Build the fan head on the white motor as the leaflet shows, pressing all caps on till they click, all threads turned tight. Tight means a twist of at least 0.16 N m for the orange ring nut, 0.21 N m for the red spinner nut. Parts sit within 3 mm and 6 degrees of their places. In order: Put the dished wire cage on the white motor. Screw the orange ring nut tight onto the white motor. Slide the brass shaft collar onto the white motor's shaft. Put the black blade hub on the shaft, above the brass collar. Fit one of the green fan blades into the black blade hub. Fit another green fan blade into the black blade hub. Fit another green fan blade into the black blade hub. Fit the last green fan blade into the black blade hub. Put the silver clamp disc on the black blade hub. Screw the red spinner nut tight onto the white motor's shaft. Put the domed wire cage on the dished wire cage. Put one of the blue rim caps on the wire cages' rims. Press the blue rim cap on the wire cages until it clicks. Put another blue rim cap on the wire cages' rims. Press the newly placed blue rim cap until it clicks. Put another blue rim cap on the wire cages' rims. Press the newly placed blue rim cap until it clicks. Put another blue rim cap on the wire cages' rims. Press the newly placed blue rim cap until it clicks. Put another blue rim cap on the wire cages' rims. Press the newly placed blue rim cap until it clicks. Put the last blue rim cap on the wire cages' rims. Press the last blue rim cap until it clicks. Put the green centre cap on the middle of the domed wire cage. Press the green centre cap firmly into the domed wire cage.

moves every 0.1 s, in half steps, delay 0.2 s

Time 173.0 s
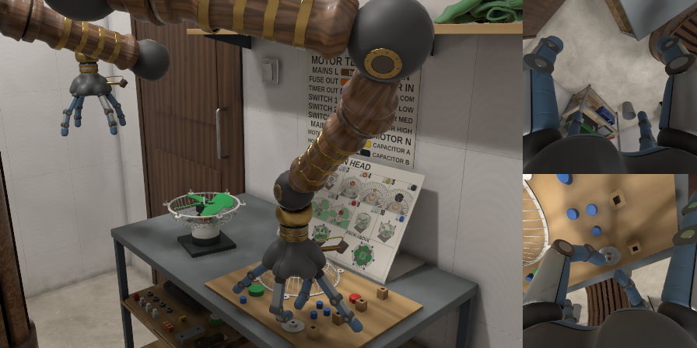C516 R516648482500600500448500415029t500476663i644500660m500524663r354500658e540503413 L357577661500600500577500436195t500610679i610500679m500390679r390500679e424518583

R497516501e489532488
R497520501e488534489
R497520501e486536488
R497516501e486534488
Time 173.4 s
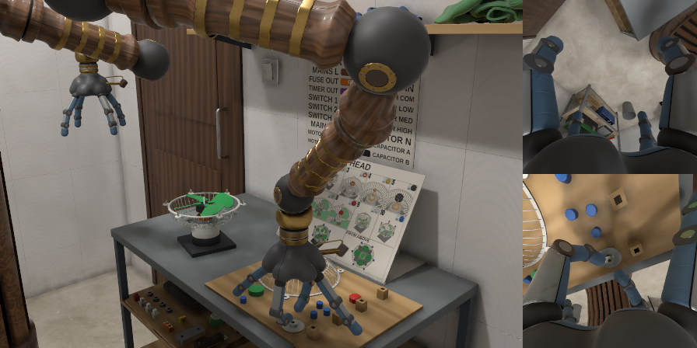C516 R516650482500600500448500415029t500476663i644500660m500524663r354500658e538508410 L357577661500600500577500436195t500610679i610500679m500390679r390500679e424518583

R498510499e487526487
R498504499e491518492
hold
hold
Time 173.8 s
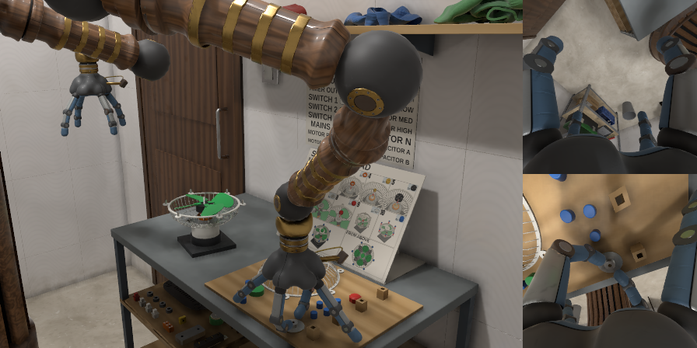C516 R516654482500600500448500415029t500476663i644500660m500524663r354500658e535514407 L357577661500600500577500436195t500610679i610500679m500390679r390500679e424518583

hold
Rt500506500i502500498m500495500
hold
Rm500495500
Rt500506500m500495500
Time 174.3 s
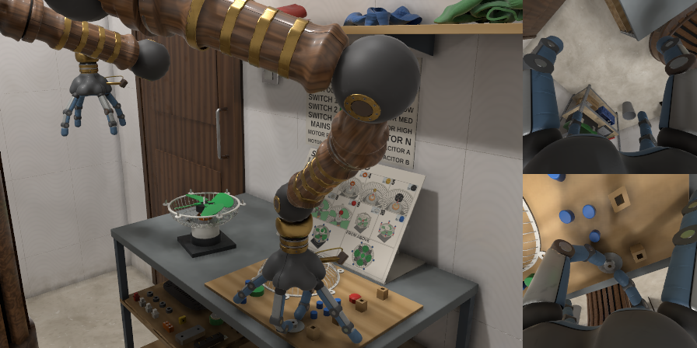C516 R516654482500600500448500415027t500477663i643500660m500524663r354500658e535515406 L357577661500600500577500436195t500610679i610500679m500390679r390500679e424518583

Rt500506500m500495500
Rt500506500m500495500
Rt500501499m500499499
Rt500502497i502500498m500496496r503500503
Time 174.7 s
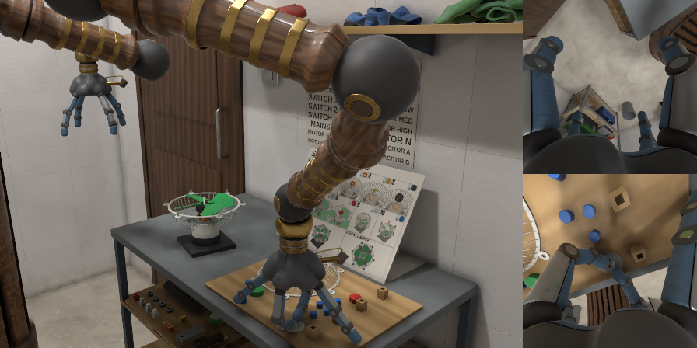C516 R516654482500600500448500415013t500485664i642500661m500518663r354500658e535515406 L357577661500600500577500436195t500610679i610500679m500390679r390500679e424518583

Ri499500501m500495496r507500506
Rt500503498i497500502r508500506
Ri497500503r508500506
Ri497500502r508500506
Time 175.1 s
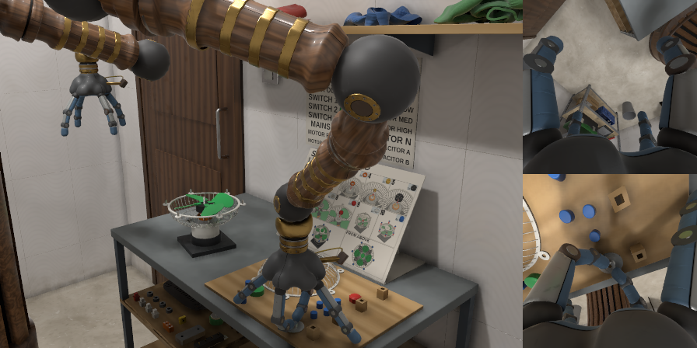C516 R516654482500600500448500415013t500485663i641500662m500517663r356500660e535515406 L357577661500600500577500436195t500610679i610500679m500390679r390500679e424518583

Ri495500504r506500505
Rr507500504
R497496501i495500503e493512493
R496488502i498500501e489514483
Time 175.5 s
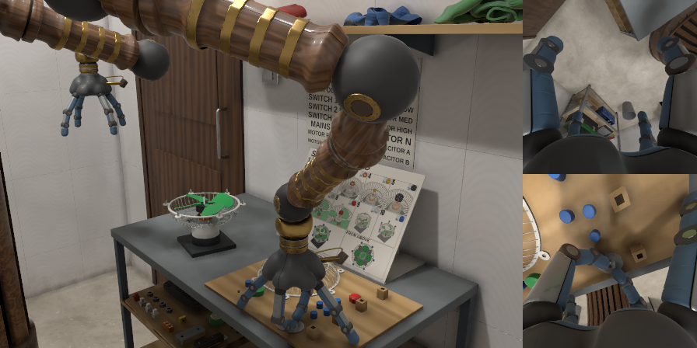C516 R516654482500600500448500415013t500485663i637500665m500518663r366500667e535515406 L357577661500600500577500436195t500610679i610500679m500390679r390500679e424518583

R493478503e489510483
R491468513i497500502r500500501e497500493
R484458528e507494512
R474450550
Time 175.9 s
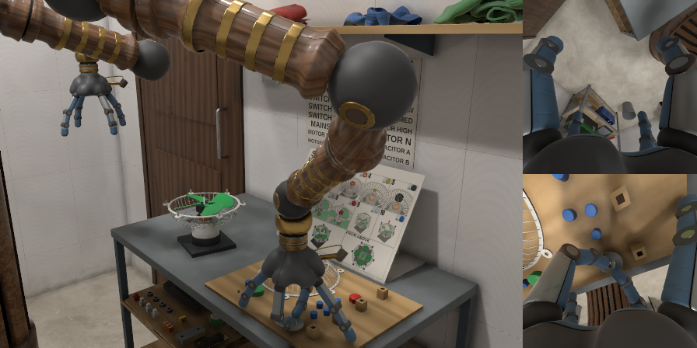C516 R515652483500600500448500415013t500485663i633500668m500517663r371500669e533517402 L357577661500600500577500436195t500610679i610500679m500390679r390500679e424518583

R462446571
R453444589
R446442599
R445442605
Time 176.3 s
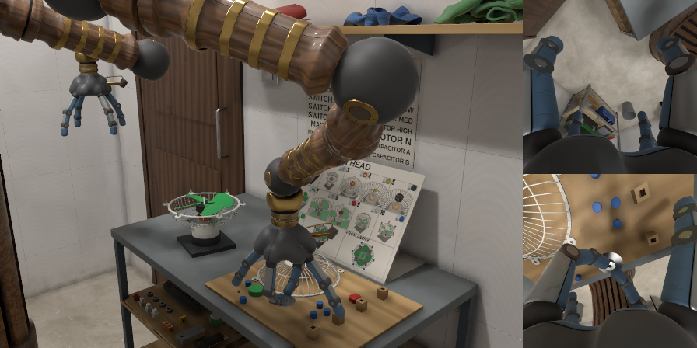C516 R510642493500600500447500415013t500485663i630500670m500517663r371500670e535516408 L357577661500600500577500436195t500610679i610500679m500390679r390500679e424518583

R443444607e512518602
R442444605
R443444604
R445446605
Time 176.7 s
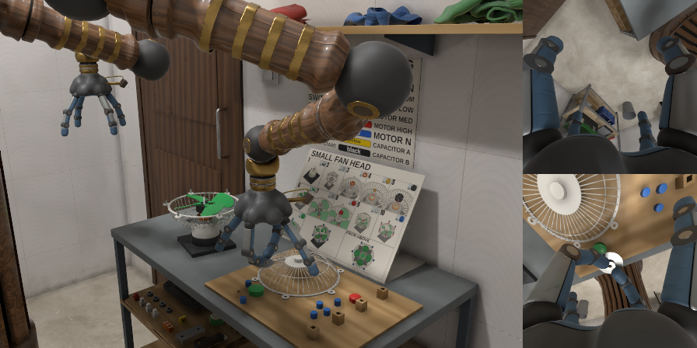C516 R498629515500600500448500415013t500485664i630500670m500517663r371500670e538518428 L357577661500600500577500436195t500610679i610500679m500390679r390500679e424518582

R445450605
R443456607
R445466605502502501500
R445478605
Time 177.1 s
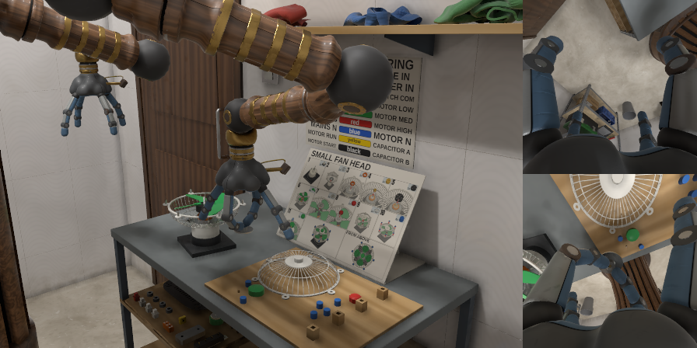C516 R486618538500600499447500415013t500485664i630500670m500517663r371500670e538520453 L357577661500600500577500436195t500610679i610500679m500390679r390500679e424518582

R446488603
R445496605
R443498604
R448500600e447500602
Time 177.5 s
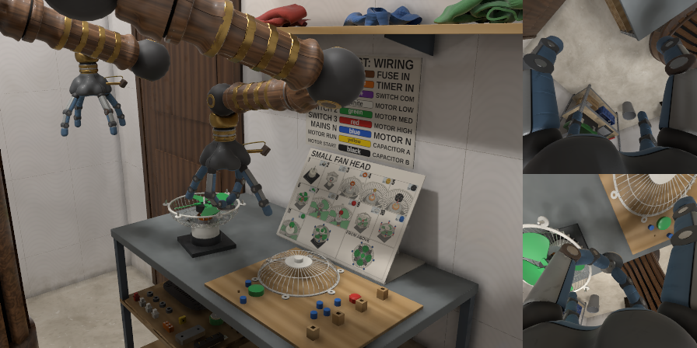C516 R474613562500600499447499415013t500485664i630500670m500517663r371500670e531521477 L357578661500600500577500436195t500610679i610500679m500390679r390500679e424518582

R451502595e447494594
R457504582e448500578
R467506564
R479504542
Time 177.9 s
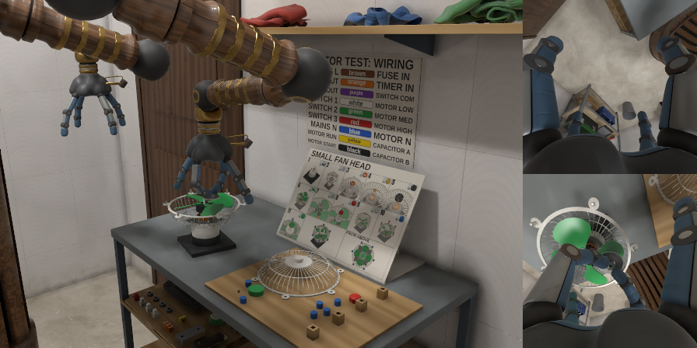C516 R462613584500600499447499415013t500485664i630500670m500517663r371500670e519522500 L357578661500600500577500436195t500610679i610500679m500390679r390500679e424518582

R490504522
R497502508
hold
hold
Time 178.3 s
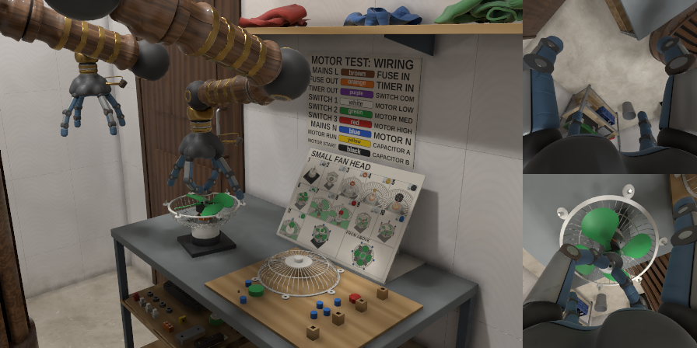C516 R456614595500600499447499415013t500485664i630500670m500517663r371500670e511522509 L357578661500600500577500436195t500610679i610500679m500390679r390500679e424518582

hold
hold
hold
hold
R503498495
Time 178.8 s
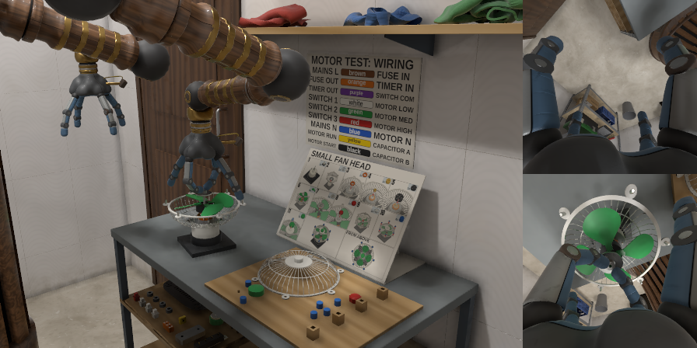C516 R456615595500600500447500415013t500485664i630500670m500517663r371500670e511523509 L357578661500600500577500436195t500610679i610500679m500390679r390500679e424518582

hold
Ri499500500m498495498
hold
hold
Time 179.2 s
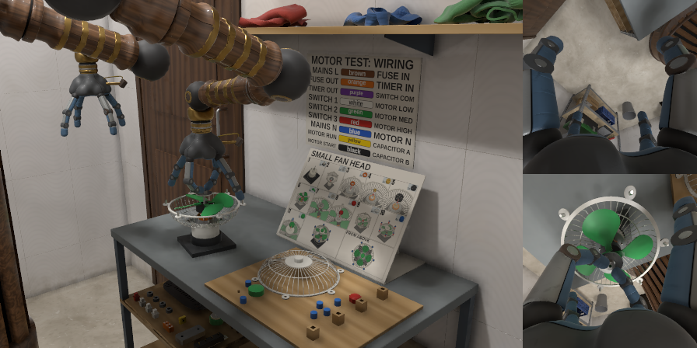C516 R456615595500600500447500415013t500485664i630500670m500517663r371500670e512523509 L357578661500600500577500436195t500610679i610500679m500390679r390500679e424518583

hold
R501500496
R499502494
R499504494m500495496
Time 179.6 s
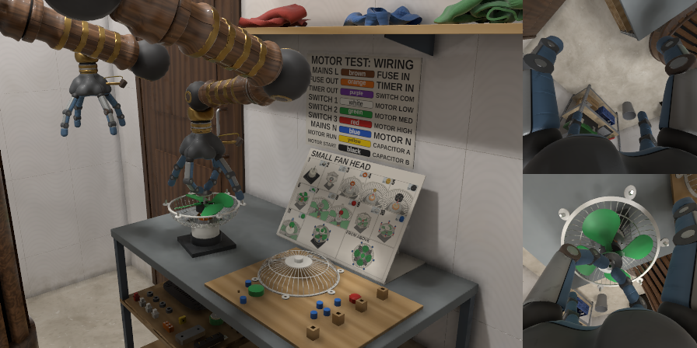C516 R456615595500600500447500415013t500485664i629500670m499517664r371500670e512523509 L357578661500600500577500436195t500610679i610500679m500390679r390500679e424518583

R499504497
R499504497
R499502497
R499502497
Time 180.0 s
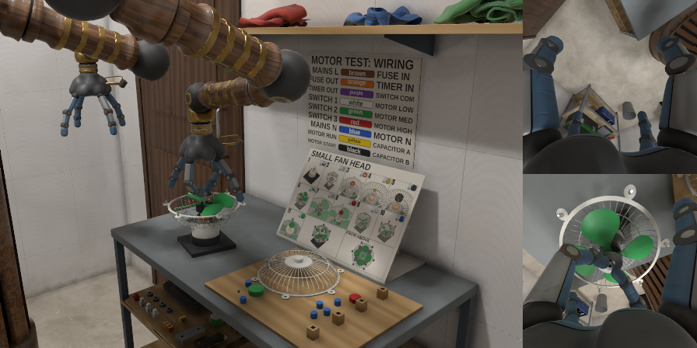C516 R456616595500600500447500415013t500485664i629500670m500517664r371500670e511523508 L357578661500600500577500436195t500610679i610500679m500390679r390500679e424518583

R499504497
R499506497
R501506496
R501508496
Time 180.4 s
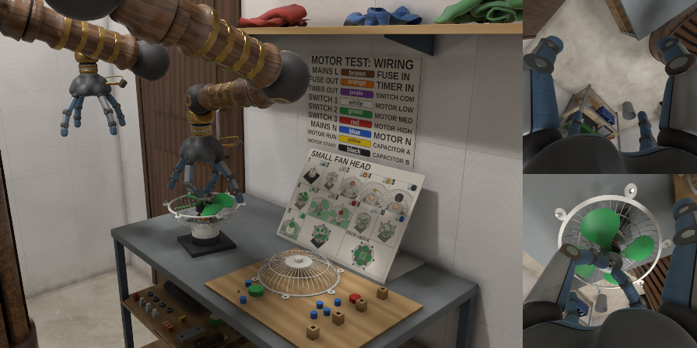C516 R456617594500600500447500415013t500485664i629500670m500517664r371500670e511524508 L357578661500600500577500436195t500610679i610500679m500390679r390500679e424518583

R501508498
R501508498
R499508497
R499508497
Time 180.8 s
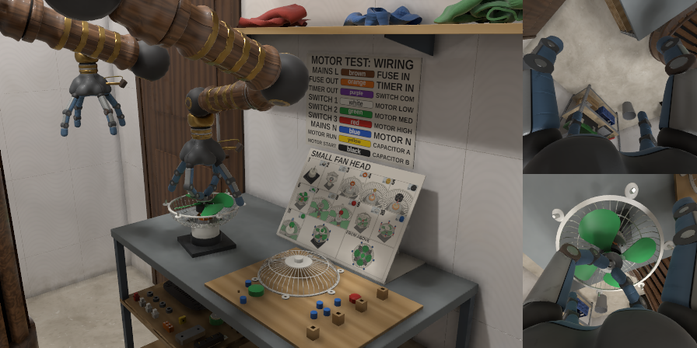C516 R456619595500600500447500415013t500485664i629500670m500517664r371500670e511525508 L357578661500600500577500436195t500610679i610500679m500390679r390500679e424518583

R499508497
R499508497
R499506497
hold
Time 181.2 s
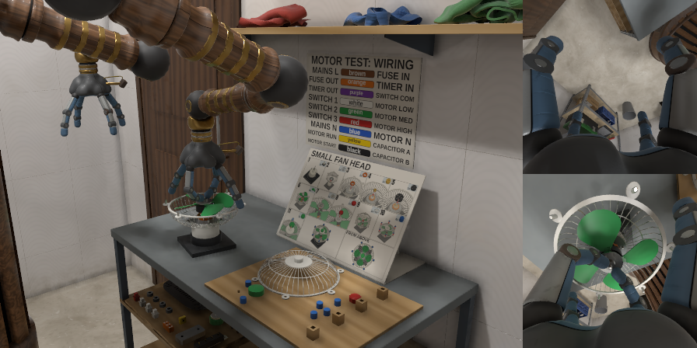C516 R456621595500600500447500415013t500485664i629500670m500517664r371500670e510526508 L357578661500600500577500436195t500610679i610500679m500390679r390500679e424518582

R499502497
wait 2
R499500497t500502499m500496498
R499498497t500501499m500499499
R499490497t500499500m500501500
R501478496t500498500m500502500
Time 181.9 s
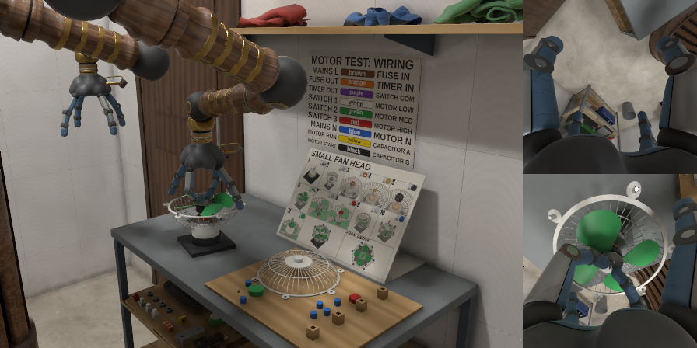C516 R456622595500600500447500415013t500485663i629500670m500517663r371500670e510526508 L357578661500600500577500436195t500610679i610500679m500390679r390500679e424518582

R501464496t500497500m500503500
R499454497t500493500i507500496m500506500r493500495e509472508
R499458497t500492500i511500492r488500492e506476509
R499470497t500494500i513500491r487500490
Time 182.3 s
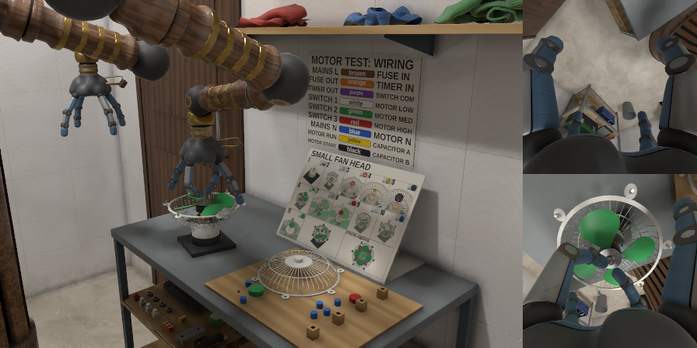C516 R456616594500600500447500415017t500483663i629500670m500519663r371500670e511525508 L357578661500600500577500436195t500610679i610500679m500390679r390500679e424518583

R499484497i510500492r490500492
Ri507500495r494500495
Rr496500496
Ri502500498
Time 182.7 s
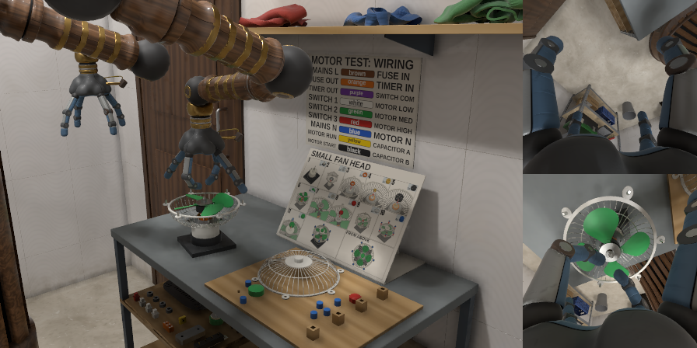C516 R456611594500600500447500415028t500476663i643500660m500524663r358500660e513521508 L357578661500600500577500436195t500610679i610500679m500390679r390500679e424518583

Rm500501500r499500499
Rt500485508m500515508
Rt500451515i498500501m500551517r503500502
Rt500412506i495500503m500584510r506500503
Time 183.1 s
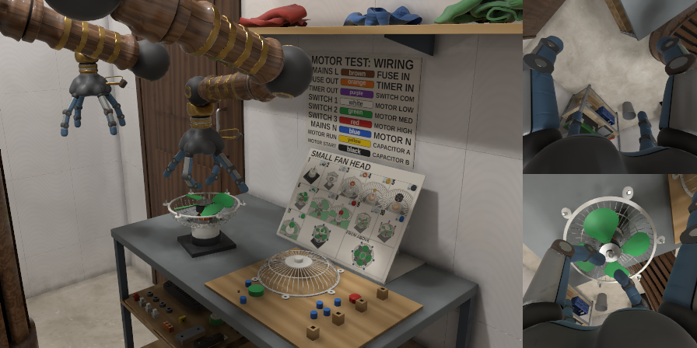C516 R456611594500600500447500415029t500476663i645500658m500524663r354500658e513521509 L357578661500600500577500436195t500610679i610500679m500390679r390500679e424518583

Rt500409490i494500503m500590496r507500503
Rm500569482
Rt500473487m500539483
Rt500489493
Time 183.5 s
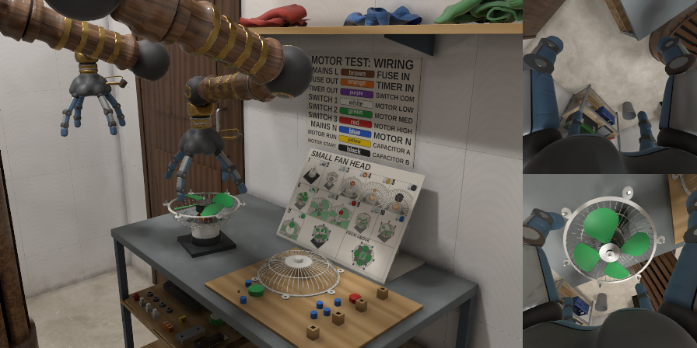C516 R456611594500600500447500415196t500382670i639500661m500612676r361500661e512521509 L357578661500600500577500436195t500610679i610500679m500390679r390500679e424518583

hold
Rt500503504i496500502m500498501r503500502
R499496497t500511509i490500505m500490504r510500505
R501494496t500513511i487500508m500487507r513500508
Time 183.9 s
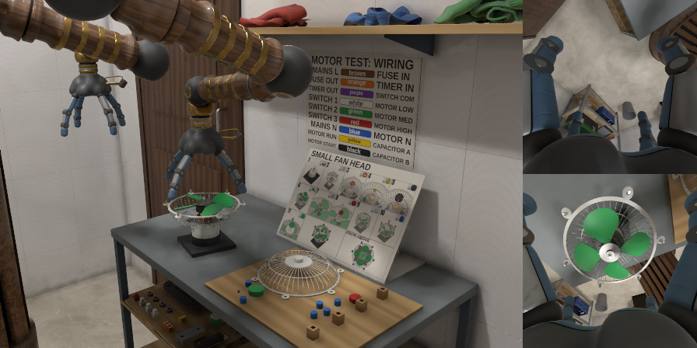C516 R456611594500600500447500415196t500364659i639500661m500638662r364500662e513521509 L357578661500600500577500436195t500610679i610500679m500390679r390500679e424518583

R504492493t500511509i488500508m500489507r512500508
R511490488t500508507i490500507m500489508r511500508
R524490475t500508505i489500507m500487508r513500508
R537494462t500510505i486500508m500486508r514500507
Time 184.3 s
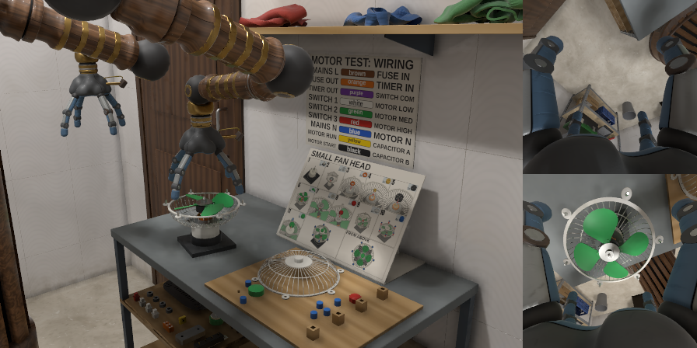C516 R457610594500600500447500415196t500378672i625500670m500625669r376500670e513521508 L357578661500600500577500436195t500610679i610500679m500390679r390500679e424518583

R549496451t500510505i487500507m500487506r513500505
R558498442t500507503i488500504m500489503r511500502e539494445
R564498437t500505501i489500501m500490501r510500501
R567498436t500505500i488500500m500488500r512500500
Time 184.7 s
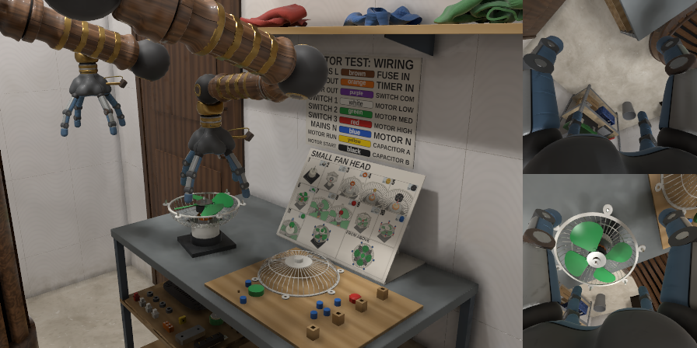C516 R466609586500600500447500415196t500390678i611500678m500610678r391500678e519520500 L357578661500600500577500436195t500610679i610500679m500390679r390500679e424518583

R565498438t500505500i488500500m500488500r513500500
R565498438t500506500i488500500m500487500r512500500
R567500436498500499500t500510500i488500500m500487500r513500500e532486435
R567498436t500510500i488500500m500487500r513500500
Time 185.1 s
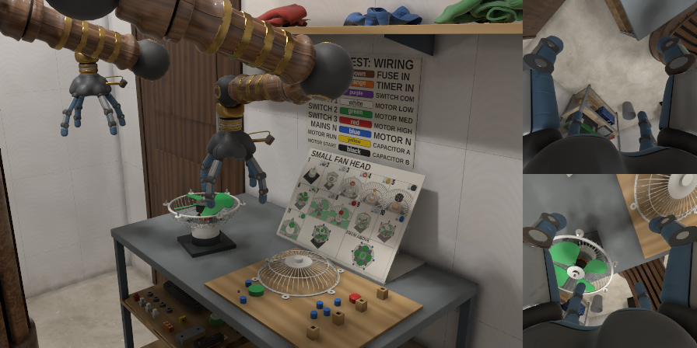C516 R480609573500600501447500415179t500396679i596500679m500595679r407500679e529519484 L357578661500600500577500436195t500610679i610500679m500390679r390500679e424518583

R565498435t500510500i488500500m500487500r513500500
R564498437t500509500i488500500m500487500r513500500
R565498438t500509500i488500500m500487500r513500500
R565500438t500510500i488500500m500488500r513500500
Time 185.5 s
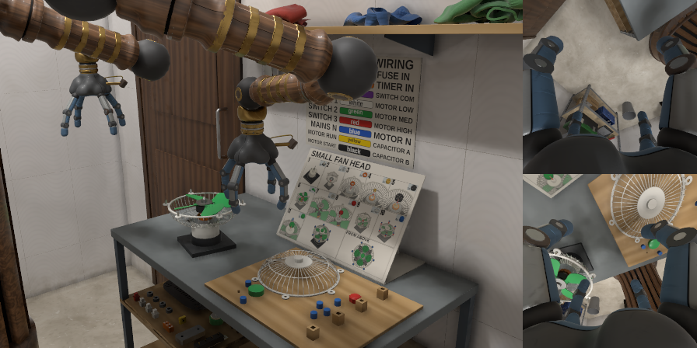C516 R495609559500600501447500415151t500409679i581500679m500579679r422500679e536517468 L357578661500600500577500436195t500610679i610500679m500390679r390500679e424518583

R564500437t500511500i488500500m500488500r512500500
R564498437t500511500i488500500m500488500r512500500e512480436
R565498438t500511500i488500500m500488500r512500500
R565500438t500510500i488500500m500488500r512500500
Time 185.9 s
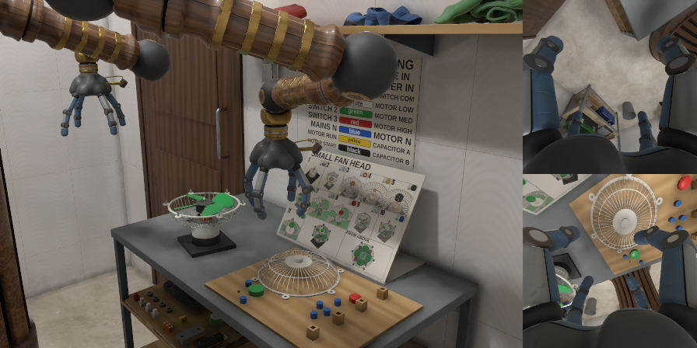C516 R510609546500600500447500415124t500421679i567500679m500565679r436500679e540514451 L357577661500600500577500436195t500610679i610500679m500390679r390500679e424518583

R564508437t500511500i488500500m500488500r512500500
R564520437t500512500i488500500m500488500r512500500
R565540438t500512500i488500500m500488500r512500500
R565558438t500512500i488500500m500488500r512500500
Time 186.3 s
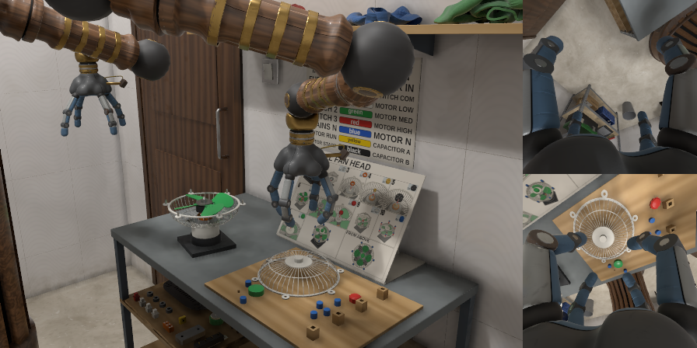C516 R525611533500600500447500415097t500435679i553500679m500551679r450500679e541511435 L357577661500600500577500436195t500610679i610500679m500390679r390500679e424518583

R563576438t500512500i488500500m500488500r512500500
R563586438t500513500i488500500m500488500r511500500e486530471
R562588440t500513500i489500500m500495500r505500500e486530478
R557582444t500513500i495500500m500495500r504500500
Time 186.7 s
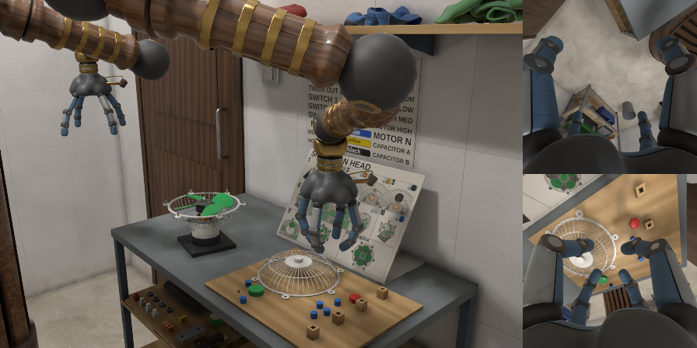C516 R540625519499600500447499415068t500450679i539500679m500537679r464500679e539515423 L357577661500600500577500436195t500610679i610500679m500390679r390500679e424518583

R544566455t500513500i496500500
R532550466t500502499i496500499m500495499r505500499
R518528481t500502499i493500498m500493498r506500498
R507512490t500501500i499500500m500499500r501500500
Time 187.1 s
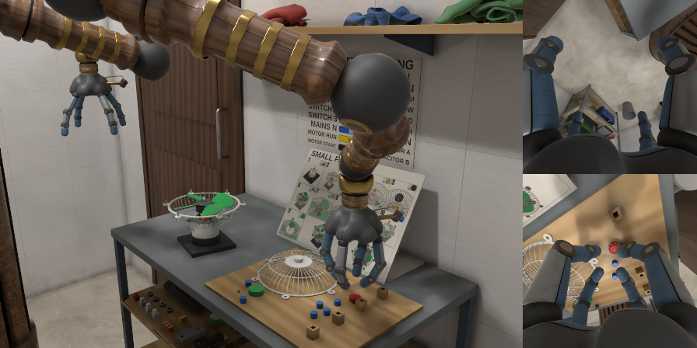C516 R552642509499600500447499415045t500466679i532500679m500531679r469500679e536521418 L357577661500600500577500436195t500610679i610500679m500390679r390500679e424518583

R502504497t500506499i497500499m500497499r503500499
Ri498500499m500498499r502500499
Rt500502501i502500501m500503501r497500501
Rt500500501
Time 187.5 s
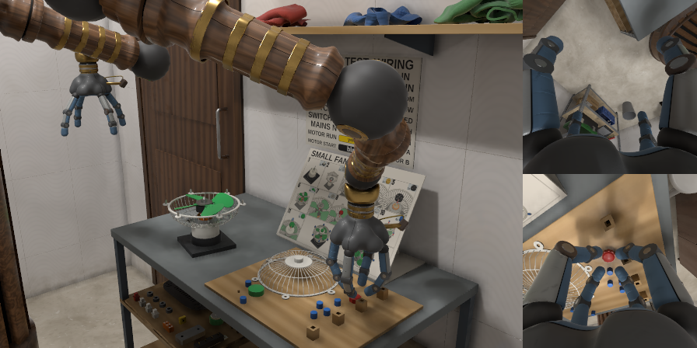C516 R555645507500600500447500415039t500469678i528500678m500527678r473500678e535523417 L357577661500600500577500436195t500610679i610500679m500390679r390500679e424518583

hold
hold
R494496501
R493496503
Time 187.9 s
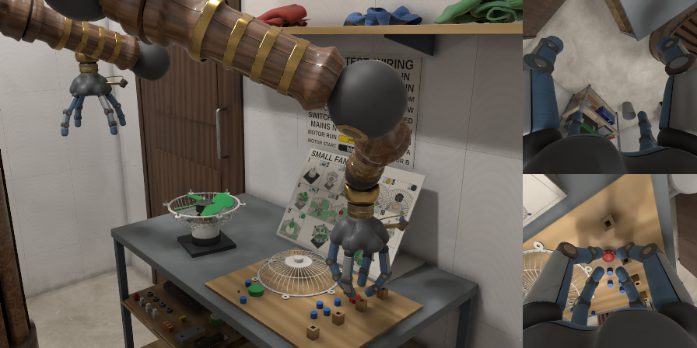C516 R555645507500600500447500415041t500470679i529500679m500530679r470500679e535523417 L357577661500600500577500436195t500610679i610500679m500390679r390500679e424518583

hold
hold
hold
R498502499
R497506501
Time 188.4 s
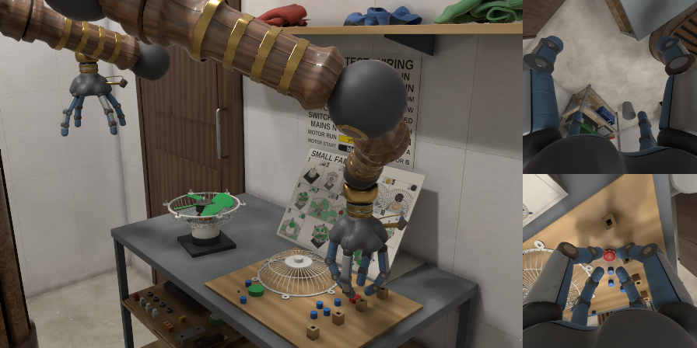C516 R554645507500600500447500415041t500470679i530500679m500530679r470500679e535523418 L357577661500600500577500436195t500610679i610500679m500390679r390500679e424518583

R497512501
R497516501
R497520501
R497518501
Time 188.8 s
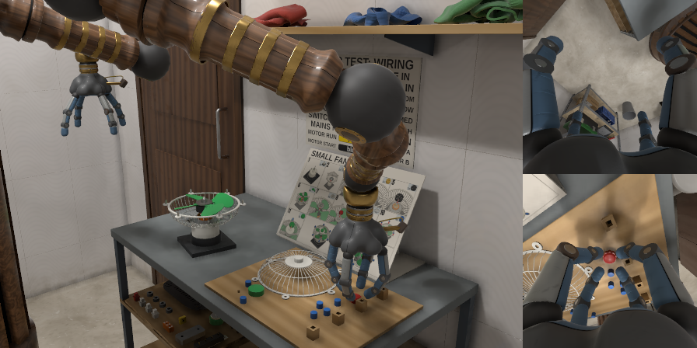C516 R554648507500600500447500415041t500470679i530500679m500530679r470500679e534524418 L357577661500600500577500436195t500610679i610500679m500390679r390500679e424518583

R497512501
R497506501
R498502499
hold
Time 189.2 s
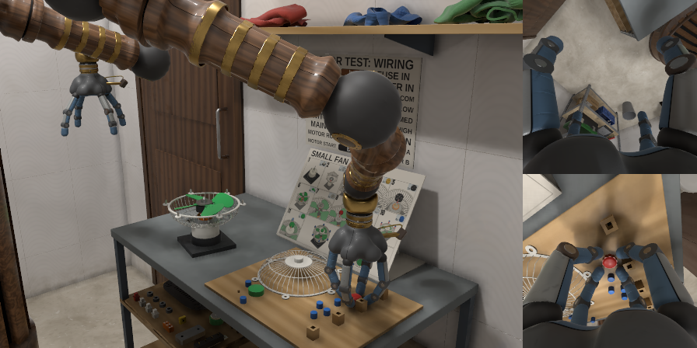C516 R554651507500600500447500415041t500470679i530500679m500530679r470500679e534527419 L357577661500600500577500436195t500610679i610500679m500390679r390500679e424518583

hold
Rt500505500i495500500m500495500r505500500
hold
R497498501t500505500i494500500m500495500r505500500
Rt500505500i494500500m500494500r506500500
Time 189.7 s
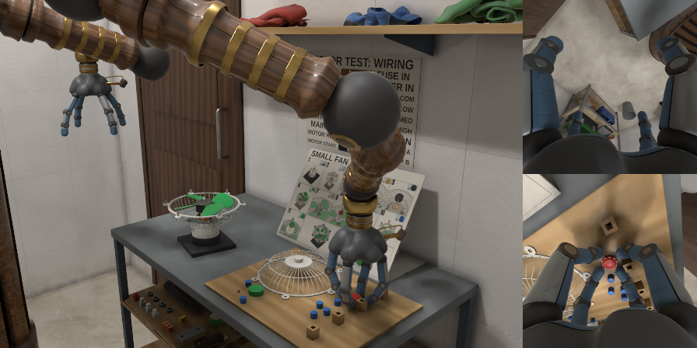C516 R554652507500600500447500415037t500472679i528500679m500529679r472500679e533527420 L357577661500600500577500436195t500610679i610500679m500390679r390500679e424518583

Rt500505500i494500500m500495500r505500500
Rt500505500i494500500m500494500r506500500
Rt500501500i497500499m500498499r502500499
Rt500504497i493500496m500493496r507500496
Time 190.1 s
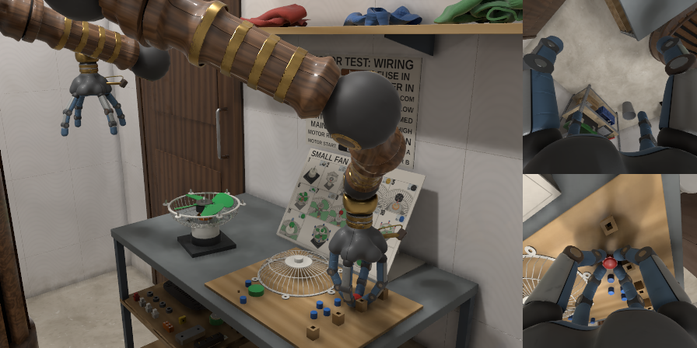C516 R554652507500600500447500415027t500477679i523500680m500523680r477500680e533527420 L357577661500600500577500436195t500610679i610500679m500390679r390500679e424518583

Rt500507495i488500493m500489493r511500493
Rt500509495i486500493m500487493r513500493
hold
hold
R497494501
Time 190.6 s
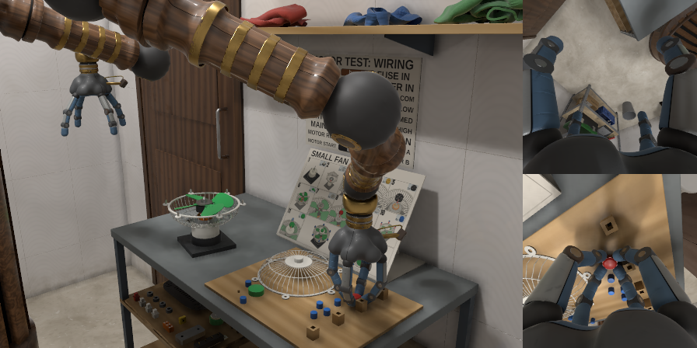C516 R554652507500600500447500415024t500478678i522499679m500522679r478500679e533527420 L357577661500600500577500436195t500610679i610500679m500390679r390500679e424518583

R497486501r512499494
R496470502
R489454505500498500500
R477434516500494500500
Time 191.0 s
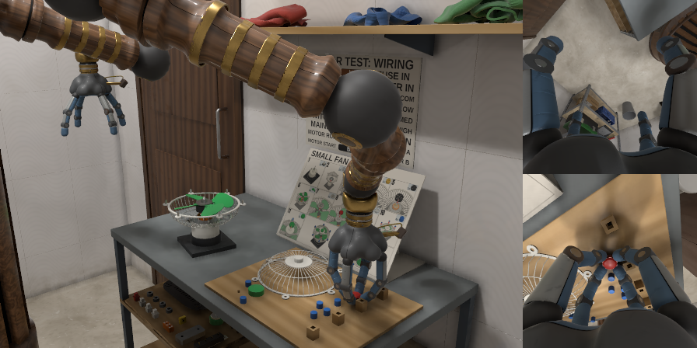C516 R554650507500600500447500415024t500478678i522499679m500522679r478500679e534527419 L357577661500600500577500436195t500610679i610500679m500390679r390500679e424518583

R464418529500490500500e521456512
R443408549500484500500
R428404565499480502500
R416408576499476502500
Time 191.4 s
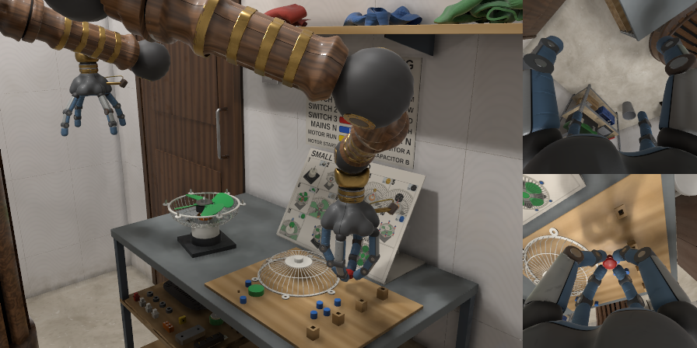C516 R549635512501600500452501412024t500478678i522499679m500522679r478500679e536519418 L357577661500600500577500436195t500610679i610500679m500390679r390500679e424518583

R411414580499474502500
R407432582499472502500
R408448583499472502500e511482599
R406470584500474500500i488501493e505492604
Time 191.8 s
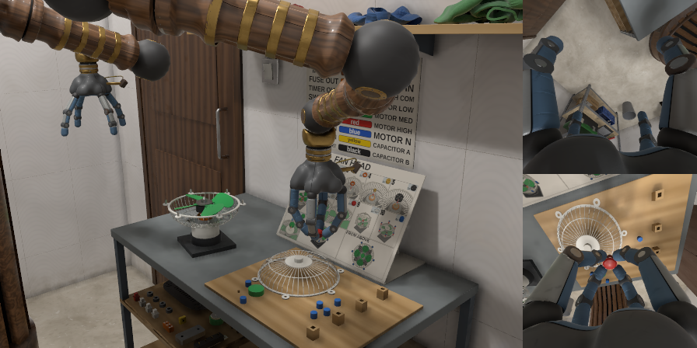C516 R530616528501600501469501405024t500478678i522499679m500522679r478500679e541511428 L357577661500600500577500436195t500610679i610500679m500390679r390500679e424518583

R407484582500474500500e497504606
R407494582500474500500e488514608
R410496582502474501500e483512609
R408498580502472501500
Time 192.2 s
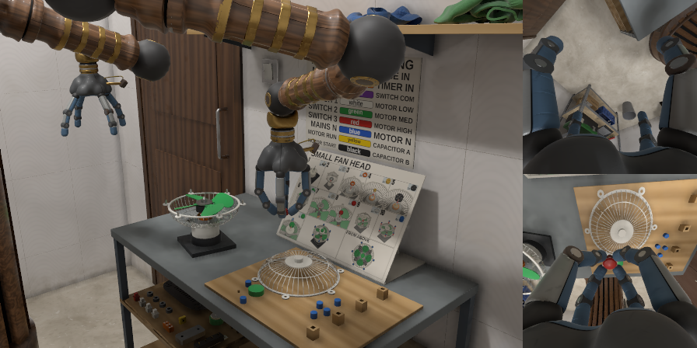C516 R510610546501600500489500401024t500478678i521499679m500522679r478500679e542508449 L357578661500600500577500436195t500610679i610500679m500390679r390500679e424518582

R408498580500472500500
R408498580500474500500
R408498580502474501500
R409498579502474501500e453506603
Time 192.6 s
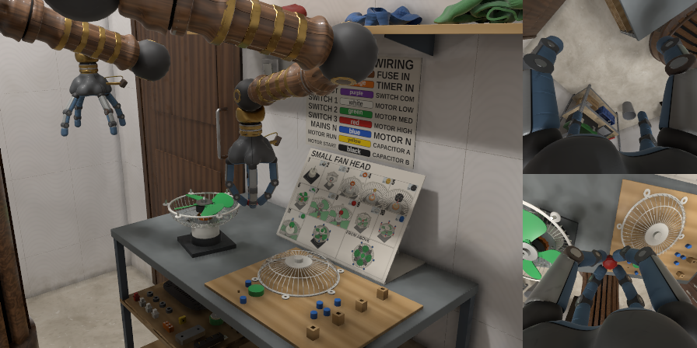C516 R490610564500600499509499400024t500478678i521499679m500522679r478500679e537510472 L357577661500600500577500436195t500610679i610500679m500390679r390500679e424518583

R411500580502474501500e447500604
R415500578503474499500
R419502571503476499500
R433504557503480499500
